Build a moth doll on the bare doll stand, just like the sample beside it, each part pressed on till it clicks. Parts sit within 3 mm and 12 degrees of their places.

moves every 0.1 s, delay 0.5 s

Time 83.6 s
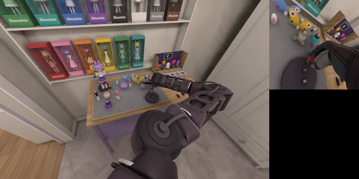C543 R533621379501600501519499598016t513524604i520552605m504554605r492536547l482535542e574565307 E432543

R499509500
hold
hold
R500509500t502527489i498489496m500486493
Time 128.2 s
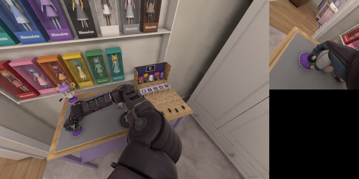C545 R403642307500600500400500494029t513519604i520561605m505561605r491534556l482533550e486587327 E432543

Rt501510497i499496499m500496498r500500497
Rt501510498i499492499m499493499l501500498
Rm499493498r500500498
Rr500500498l500500498
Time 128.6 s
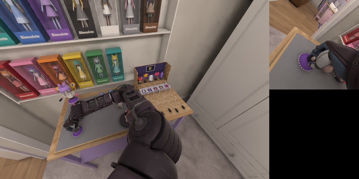C545 R403642307500600500400500494021t513522605i520556606m505555606r492534555l482533550e486587327 E432543

Rt501512497r500500498l500500498
hold
R502495498r500500498l500500498
R506483499
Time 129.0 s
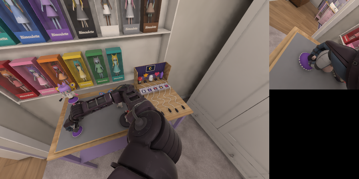C545 R403642307500600500400500494019t513524604i520556605m505555605r492534552l483533547e486587327 E432543

R516474502500498500500
R530472505500495499500r500501499l500501499
R540474509500494499500
R546476511500494499500
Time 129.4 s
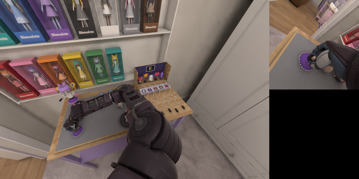C545 R403642307500600500400500494019t513524604i519556605m505555604r492534550l482533545e486587327 E432543

R542482509500495499500
R534487506500495499500t500512497m501495499r499501499l500501500
R522493502
hold
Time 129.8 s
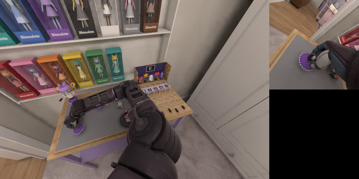C545 R411632309500600500400500490019t513524604i519556605m505555604r492534548l482534543e496579332 E432543

R503501497
hold
hold
hold
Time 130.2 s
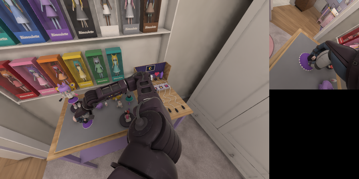C545 R426625314500600501401500484019t513524604i520556605m505555605r492535548l482535543e509570335 E432543

R500501496e513495501
Re513498501
Re514502501
Re515504501
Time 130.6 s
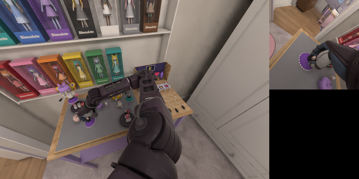C545 R428624314500600501401500484019t512524604i520556605m506555605r491535547l482535543e510570335 E432543

Re515505501
Re514505501
Re514506501
R499501496e515508501
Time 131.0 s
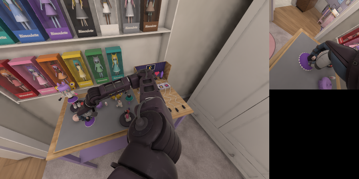C545 R428621314500600501401500484019t512524604i520556605m506555605r491535547l482535543e511569336 E432543

Re515508501
Re514506500
R500502496t502512496m499494498r500501499e515502500
hold
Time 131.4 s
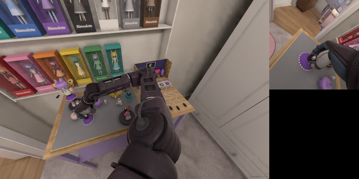C545 R428614315500600501401500484019t512524604i520556605m506555605r491535547l482535543e511566336 E432543

hold
hold
hold
R499494497
